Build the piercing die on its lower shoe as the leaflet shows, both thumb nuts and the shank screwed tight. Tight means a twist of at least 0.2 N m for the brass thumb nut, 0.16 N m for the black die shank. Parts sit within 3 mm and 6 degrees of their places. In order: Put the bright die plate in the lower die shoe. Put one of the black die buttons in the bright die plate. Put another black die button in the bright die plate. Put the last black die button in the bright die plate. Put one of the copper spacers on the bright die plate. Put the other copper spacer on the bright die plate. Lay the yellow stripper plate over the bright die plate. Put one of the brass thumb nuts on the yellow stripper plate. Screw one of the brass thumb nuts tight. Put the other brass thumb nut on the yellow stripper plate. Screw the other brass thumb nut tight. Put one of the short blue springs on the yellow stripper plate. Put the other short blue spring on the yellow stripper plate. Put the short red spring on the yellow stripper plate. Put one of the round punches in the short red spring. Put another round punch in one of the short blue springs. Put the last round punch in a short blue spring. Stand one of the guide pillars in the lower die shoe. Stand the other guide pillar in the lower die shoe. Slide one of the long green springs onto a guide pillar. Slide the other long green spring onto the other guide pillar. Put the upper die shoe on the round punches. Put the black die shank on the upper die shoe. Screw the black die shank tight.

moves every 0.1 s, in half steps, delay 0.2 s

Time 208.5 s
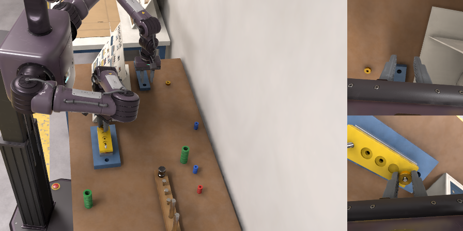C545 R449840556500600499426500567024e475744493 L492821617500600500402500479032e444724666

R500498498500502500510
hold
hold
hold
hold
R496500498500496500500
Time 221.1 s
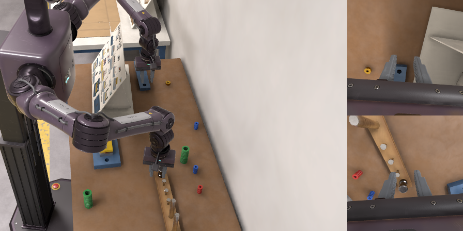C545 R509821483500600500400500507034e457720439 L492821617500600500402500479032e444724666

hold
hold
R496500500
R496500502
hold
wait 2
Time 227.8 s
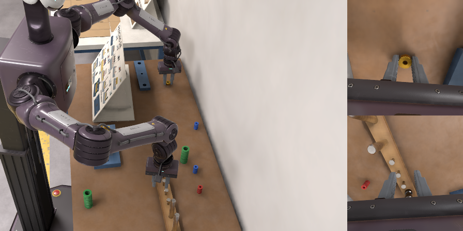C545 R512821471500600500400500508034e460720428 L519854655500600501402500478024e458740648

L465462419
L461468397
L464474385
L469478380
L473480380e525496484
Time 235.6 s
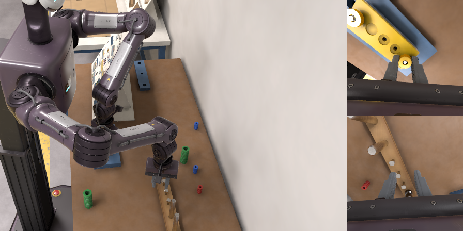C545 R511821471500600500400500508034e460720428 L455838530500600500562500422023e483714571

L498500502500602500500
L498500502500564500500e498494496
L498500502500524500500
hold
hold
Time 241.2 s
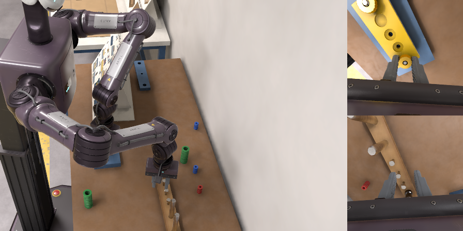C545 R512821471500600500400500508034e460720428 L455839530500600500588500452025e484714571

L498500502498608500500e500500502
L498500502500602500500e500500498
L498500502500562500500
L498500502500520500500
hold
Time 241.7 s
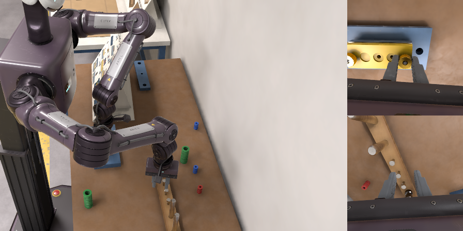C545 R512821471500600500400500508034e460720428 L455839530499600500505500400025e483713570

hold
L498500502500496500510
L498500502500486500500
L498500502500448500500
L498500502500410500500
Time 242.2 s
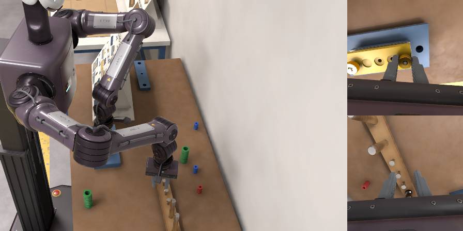C545 R512821471500600500400500508034e460720428 L455839530499600500501500400025e483713570

L498500502500396500500
L498498502500394500500
L498498500500392498500
L496500500500392500500
L496500502500392500500
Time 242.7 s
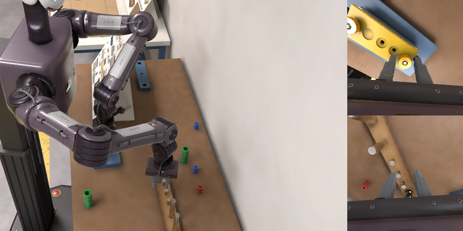C545 R512821471500600500400500508034e460720428 L455839530499600500576500435035e486720576

L498498502500392500500
L498500502500392500500e504528518
L498500502502392500500
L498498502502392500500
L498500502500392500500
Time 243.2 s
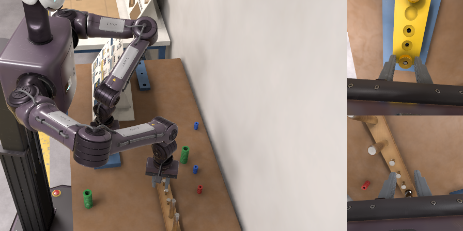C545 R512821471500600500400500508034e460720428 L455839530500600500594501533035e488730583

L498500502500392498500
L498500502500392498500
L498500502500394500500e497524510
L498498500500394500500
L498498502500392500500e498504502
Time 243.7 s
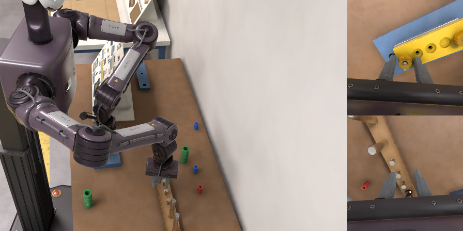C545 R512821471500600500400500508034e460720428 L455839530500600500510500600035e488740588

L498500502500392500500e500498500
L496500502500392500500e500496498
L496498502500392500500e500498500
L498498502500392500500
L498500500500400500500e500498498
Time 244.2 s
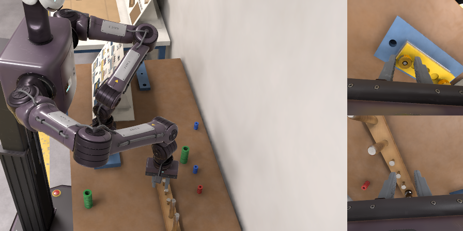C545 R512821471500600500400500508034e460720428 L455839530500600500425500567035e488741588

L498500502500438500500
hold
hold
L498498502500500500500
hold
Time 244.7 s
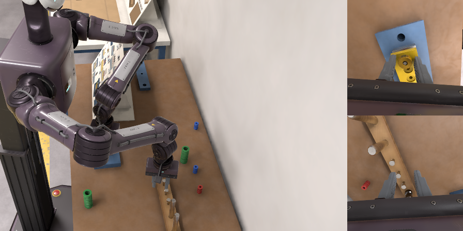C545 R512821471500600500400500508034e460720428 L455839530500600500401500514035e488741588

hold
L498500502500504500465
L498500502500516500500e502488498
L498498502500552500500
L498498502500588500500
L496500502500604500500
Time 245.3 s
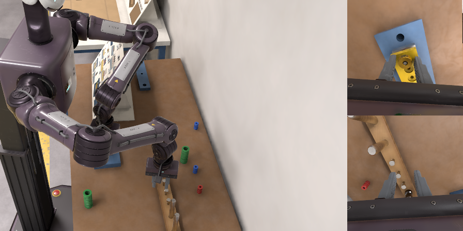C545 R512821471500600500400500508034e460720428 L455839530500600500405500533035e488738587

L498500502500608500500e501468484
L498500502500608500500
L498500502498608500500
L498500502498608500500e497466484
L498500502500608500500
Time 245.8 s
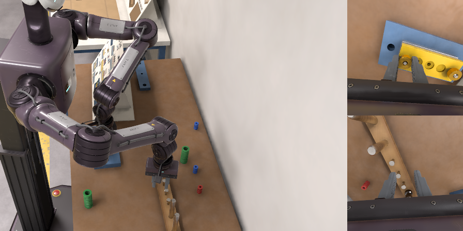C545 R511821471500600500400500508034e460720428 L455839530500600500469500595023e488732583

L498500502500608500500
L498500502498606500500
L498500500498608500500e492464481
L498500500500608500500
L498500500500608500500
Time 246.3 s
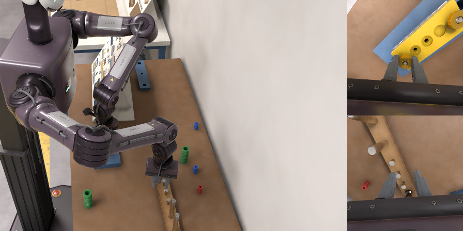C545 R512821471500600500400500508034e460720428 L455839530500600500566500575023e487723578

L498500500498608500500
L498500500498608500500e493480487
L498500500498608500500e495488492
L498500500498608500500e500502502
L496500500500608500500e500498500
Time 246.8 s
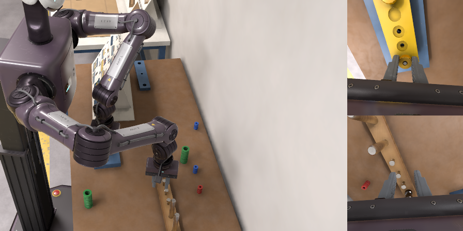C545 R512821471500600500400500508034e460720428 L455839530500600500598500481023e484715571

L496500500500608500500e502502504
L496500500498608500500e503500506
L496500502500608502500e502502504
L496500502500600500500
L496498502500560500500
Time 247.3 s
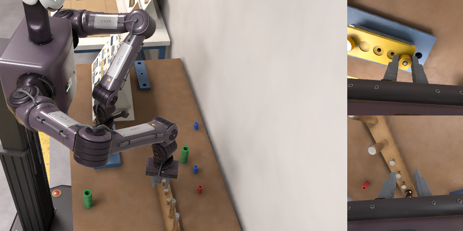C545 R512821471500600500400500508034e460720428 L455839530500600500533500406023e483714571

L496498502500520500500
hold
hold
L496498502500496500511
L496498502500486500500
L496498502500448500500
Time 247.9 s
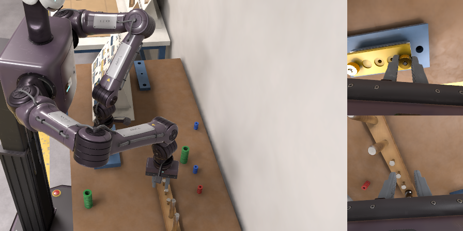C545 R512821471500600500400500508034e460720428 L455839530500600500496500400023e483713569

L496498502500410500500
L496498502500392500500
L500500502500390500500
L500500502500392500500
L498500502500392500500
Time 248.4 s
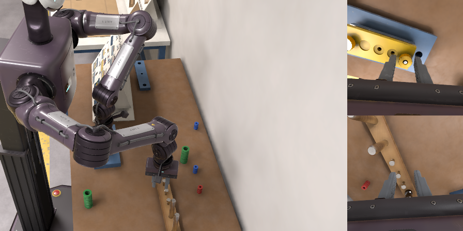C545 R511821471500600500400500508034e460720428 L455839530500600500552500415034e485718574

L498500502500392500500
L498500502500392500500
L498500502500392498500
L498498502500392498500e503528516
L498498500500392500500
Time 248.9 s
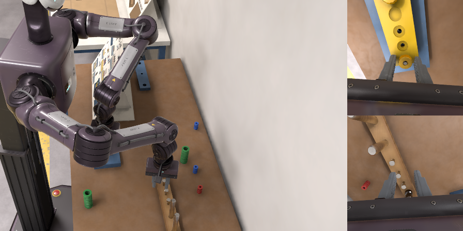C545 R512821471500600500400500508034e460720428 L455839530499600500600501502034e488728582

L498500502500392500500
L498500502500394500500
L498500502500394500500e499526514
L498500502500392500500
L498498502500392500500
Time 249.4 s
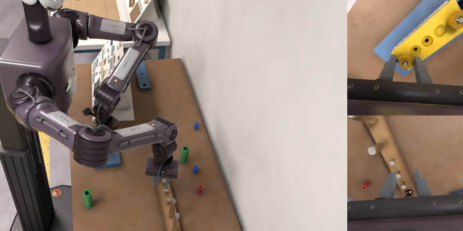C545 R512821471500600500400500508034e460720428 L455839530500600499549500587034e488737587

L498498502500392500500e499510506
L498500502502392500500e499498494
L498500502502392500500e500502498
L496498500500392500500e500496498
L496498502500392500500e500500504
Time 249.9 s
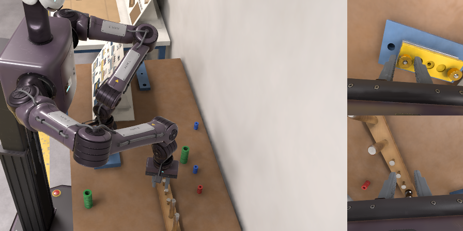C545 R512821471500600500400500508034e460720428 L455839530500600500449500586034e488741588

L498500502500400500500e502490500
L498500502500438500500
hold
hold
hold
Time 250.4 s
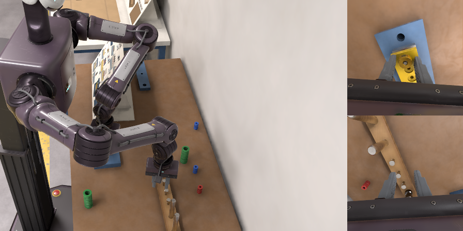C545 R512821471500600500400500508034e460720428 L455839530500600501401500515034e488740587

L498498502500504500466
L498498502500514500500
L498500502500552500500e504480496
L498500502498590500500
L498500502498604500500
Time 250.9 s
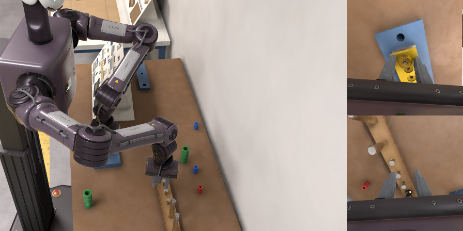C545 R512821471500600500400500508034e460720428 L455839530500600501402500519034e488740587

L498500502500606500500e501468484
L498500502500608498500
L498500502500608498500
L498500502500608500500e496468480
L498500502500608500500
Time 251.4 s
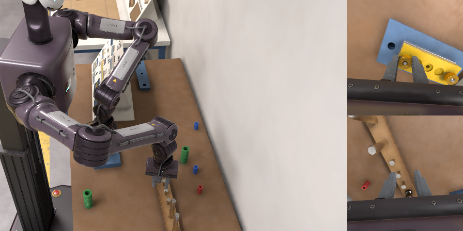C545 R512821471500600500400500508034e460720428 L455839530500600500459500591025e488732583

L498500502498608500500
L498500502498608500500e492464479
L498500502500608500500
L498500500500608500500
L498500500500608500500
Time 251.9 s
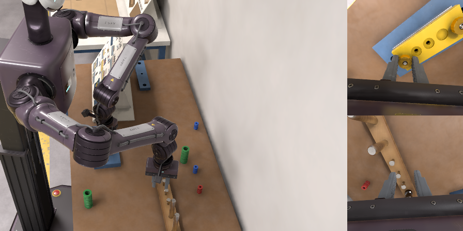C545 R512821471500600500400500508034e460720428 L455839530500600500558500582025e487722577

L498500500498608500500
L498500500498608500500e493484489
L498500502498608500500e495490494
L498500502500608500500e500500500
L496500502500608500500e500502500
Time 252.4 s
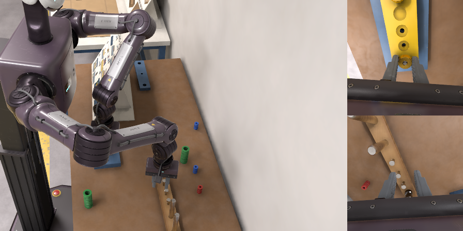C545 R512821471500600500400500508034e460720428 L455839530500600500598500481025e484714571

L496500502500608500500e502502504
L496498502500608500500e505506510
L496498502500608500500e500500500
L496498502500600500500
L496498502500562500500
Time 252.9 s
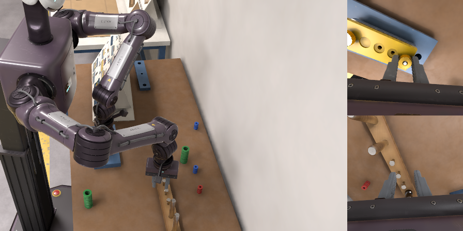C545 R512821471500600500400500508034e460720428 L455839530500600500543500410025e484715571

hold
hold
hold
L496498502500496502510
L496498502500484502509
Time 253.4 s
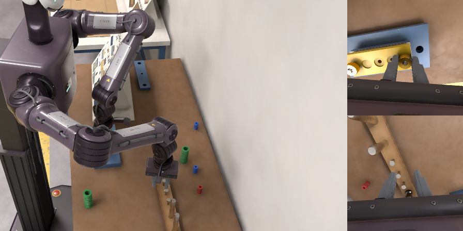C545 R512821471500600500400500508034e460720428 L455839530500600500496500400025e483713569

L496498502500448500500
L498500502500410498500
L500500500500394500500
L500500502500392500500
L500500502500392500500
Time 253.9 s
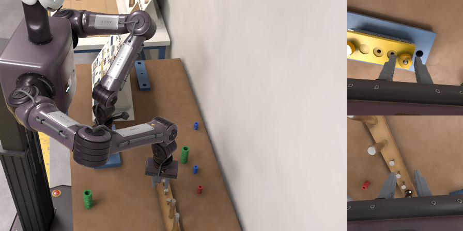C545 R511821471500600500400500508034e460720428 L455839530500600500543500410034e484716572

L498498502500392500500
L498498502500392498500
L498500502500392498500
L498500502500394500500e504528518
L498500502500394500500
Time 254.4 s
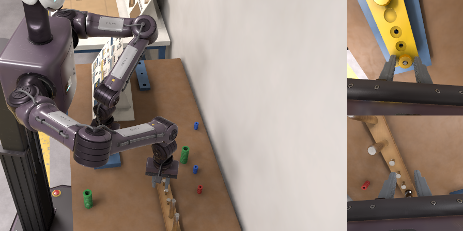C545 R512821471500600500400500508034e460720428 L455839530500600500600500502034e488728581

L498498500500392500500
L498498500500392500500
L498500502500392500500
L498500502500392500500
L498500502502392500500e499524510
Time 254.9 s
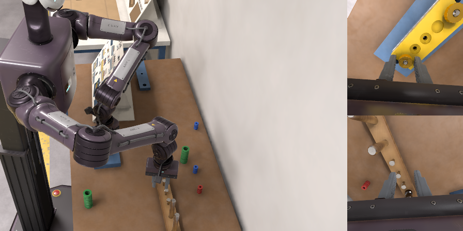C545 R512821471500600500400500508034e460720428 L455839530500600500558501582034e488735585

L498500502502392500500
L496498502500392498500e498512504
L498498502500392498500e500500500
L498500502500394500500e500500502
L498500502500392500500e500496498
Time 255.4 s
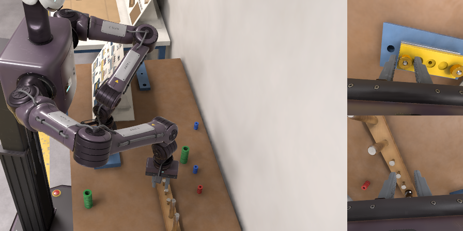C545 R512821471500600500400500508034e460720428 L455839530501600500459500591034e488742588

L498498502500392500500
L496498500500400500500e500504504
L496500502500438500500
L498500502500480500500
hold
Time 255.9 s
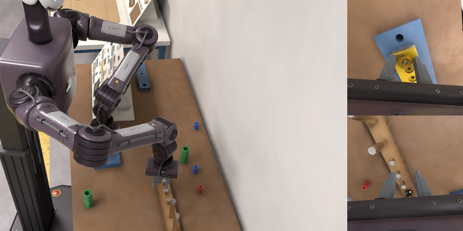C545 R512821471500600500400500508034e460720428 L455839530500600500402500518034e488742588

L500498502500500500500
L500498502500500500466
L498498502500504500500
L498500502500514500500
L496500502500552500500e504482496
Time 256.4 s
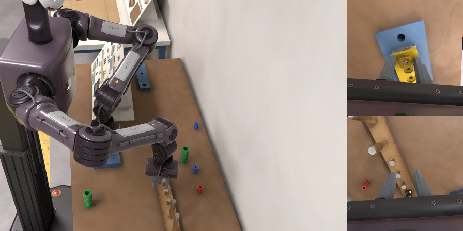C545 R512821471500600500400500508034e460720428 L455839530500600501401500514034e488742588

L498500502500590500500
L498500500500604500500
L498500500498608500500e501466488
L498500500498608500500
L496500500500608500500
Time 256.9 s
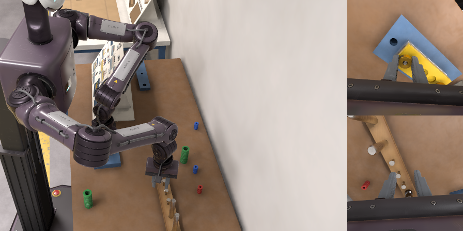C545 R512821471500600500400500508034e460720428 L455839530500600500441500581024e488735585

L496498502500608500500
L496498502498608500500e497466484
L496498502498608500500
L496498502500608500500
L496498502500608500500
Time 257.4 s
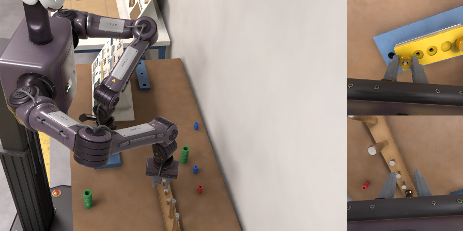C545 R512822471500600500400500508034e460720428 L455839530500600500530500595023e488729581

L496498502498608500500e490464477
L496500502500608500500
L496500502500608500500
L496500502500608500500
L498500502500608500500e495486490
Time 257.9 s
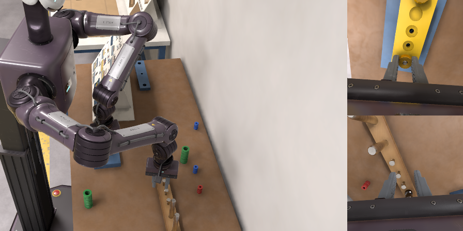C545 R512821471500600500400500508034e460720428 L455839530500600500597500522023e485719574

L498500502500608500500
L498500502500608500500e500498500
L498500502500608500500e503504506
L498498502500606500500e503504506
L498498502500608500500
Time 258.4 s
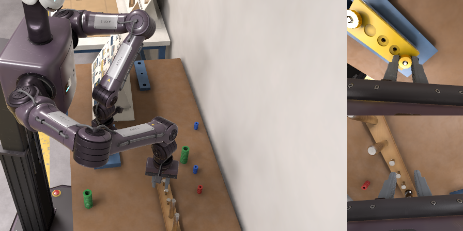C545 R511821471500600500400500508034e460720428 L455839530500600500568500427023e484715571

L498498502500600500500
L498498502500562500500
hold
hold
L498498502500500500500
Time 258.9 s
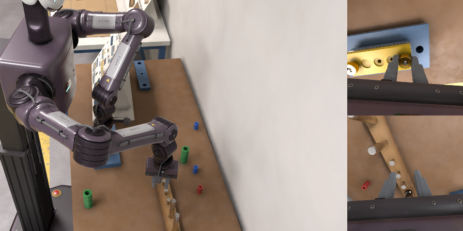C545 R511821471500600500400500508034e460720428 L455839530500600500496500400023e482712568

hold
L498498502500500500511
L498498502500496500500
L498498502500486500500
L498498502500448500500
L498498502500410500500
L498500502500396500500
